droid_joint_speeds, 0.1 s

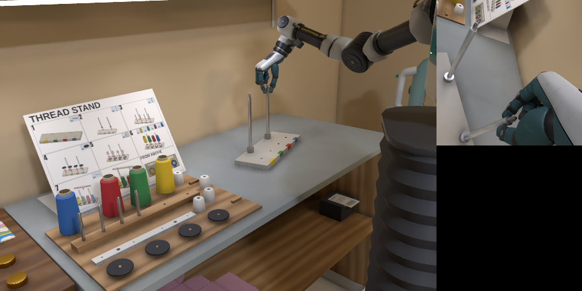R joints 47 49 54 64 -88 -53, 510 -573 214, 0 0 -100, 86 50 0, 2, tips 15 34 125, 16 57 126, 6 44 74, -10 40 66, -21 39 59. Torso joints 452. Base. Camera 232 861 523, 30 -89 -34, -95 -30 -5

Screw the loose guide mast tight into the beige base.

[-0.86, 0.23, 1.06, -0.22, 0.70, 1.83, 1.00, 0.000, 0.000, 0.000, 0.000, 0.000, 0.000, 0.000, 0.000, 0.000, 0.000, 0.000, 0.000, 0.010, -0.010, -0.010, 0.000, 0.000, 0.000, 0.00]
